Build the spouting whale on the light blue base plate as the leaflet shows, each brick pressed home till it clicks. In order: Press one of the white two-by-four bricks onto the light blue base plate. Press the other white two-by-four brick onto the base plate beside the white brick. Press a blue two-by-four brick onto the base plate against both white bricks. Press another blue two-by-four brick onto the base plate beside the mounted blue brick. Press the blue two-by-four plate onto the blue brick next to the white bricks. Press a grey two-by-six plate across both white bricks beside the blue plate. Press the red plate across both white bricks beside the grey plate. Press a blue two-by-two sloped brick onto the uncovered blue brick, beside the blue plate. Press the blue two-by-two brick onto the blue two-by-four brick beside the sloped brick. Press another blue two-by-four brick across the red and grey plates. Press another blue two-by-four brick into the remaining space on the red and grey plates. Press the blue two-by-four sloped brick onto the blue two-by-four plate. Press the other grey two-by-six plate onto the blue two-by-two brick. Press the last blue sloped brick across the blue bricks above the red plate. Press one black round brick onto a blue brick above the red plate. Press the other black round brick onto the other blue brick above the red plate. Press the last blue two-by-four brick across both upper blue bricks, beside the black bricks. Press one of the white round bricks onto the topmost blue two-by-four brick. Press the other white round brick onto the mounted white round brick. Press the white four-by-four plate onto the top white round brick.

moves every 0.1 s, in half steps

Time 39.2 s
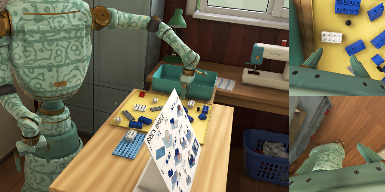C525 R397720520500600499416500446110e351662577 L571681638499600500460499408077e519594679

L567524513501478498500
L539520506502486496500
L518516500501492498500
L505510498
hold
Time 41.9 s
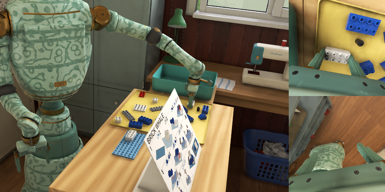C525 R397720520500600499416500446110e351662577 L579694639500600500469500405062e520607668

L496468498
L482454491
L462448481
L431456463
L403468447
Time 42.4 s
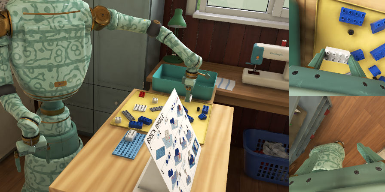C525 R397720520500600499416500446110e351662577 L571683634501600500469501405062e519597676

L391478437
L393482429
L396486421
L399490416
L404494410
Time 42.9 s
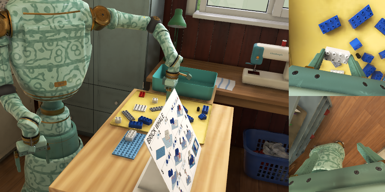C525 R397720520500600499416500446110e351662577 L543678615501600500469501405062e519595677

L410494406e512546450
L419496402
L424498397
L429502391
L436504390499502502500
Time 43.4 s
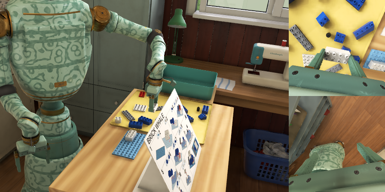C525 R397720520500600499416500446110e352662577 L522678587501600500469501405062e521610658

L443506386
L449508383
L456512382
L464518388
L474522409
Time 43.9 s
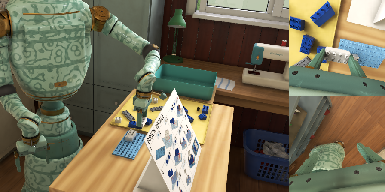C525 R397720520500600499416500446110e352662577 L509681556500600501469501405062e516621628

L481524430
L491522460
L497518483
hold
hold
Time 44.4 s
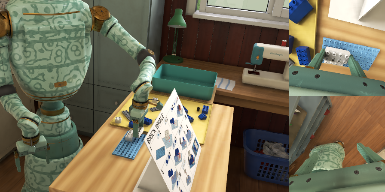C525 R397720520500600499416500446110e352662577 L506686546500600500469500405062e511623618

L502500501
hold
L499502502
L499508502501500498500
L501514503501498498500
L501520503
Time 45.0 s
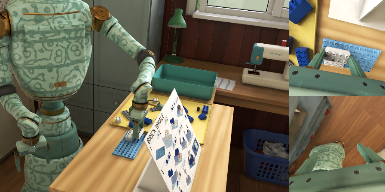C525 R396720520500600499416500446110e352662577 L507688546501600500469501405062e510624618

L499522502
L497516501
L497510501
L497506501
L499506502
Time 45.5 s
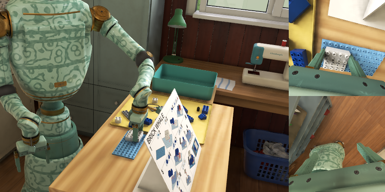C525 R397720520500600499416500446110e352662577 L506692546501600500469501405062e509626618

hold
hold
L499510502
L499518502
L499524502
L499530502
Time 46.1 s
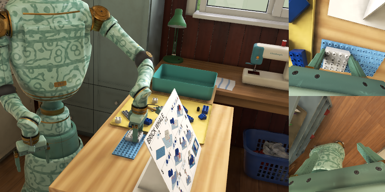C525 R396720520500600499416500445110e352662577 L506693546501600500469500405062e508626617

L499526502
hold
L499518502
L499508502
L499502502
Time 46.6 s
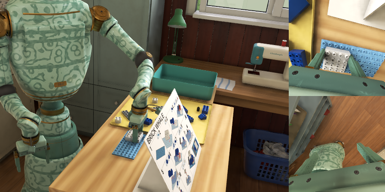C525 R396720520500600499416500446110e352663577 L506693546501600500469500405062e509627618

L499498502
L499496502
hold
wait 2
L500500500
L500502500500500500510
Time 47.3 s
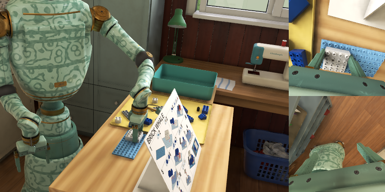C525 R397720520500600499416500446110e352662577 L506693546501600500469501405062e509626618

hold
hold
hold
hold
L500496500
L500490500
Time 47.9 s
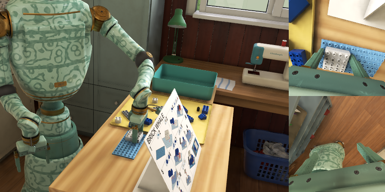C525 R397720520500600499416500446110e352662577 L506692546501600500469501405072e509626617

L499482502
L499478502
L499474506
L497472514500502500505
L496476525500512500500
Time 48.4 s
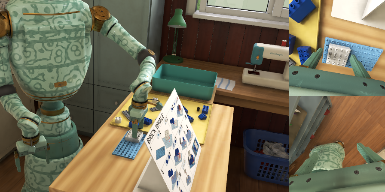C525 R397720520500600499416500446110e352662577 L506686548501600500468501405077e511624619

L496484534500524500500
L497490537500536500500
L497492537500548500500
L495494538502558501500
L495496538502564501500
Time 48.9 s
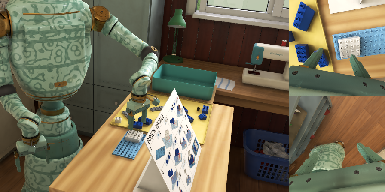C525 R397720520500600499416500446110e352662577 L505684558501600500431501427077e515623629

L496498538501566503500
L496498538499566502500
L495500538500566500500
L495500538500566500500
L495502538502562501500
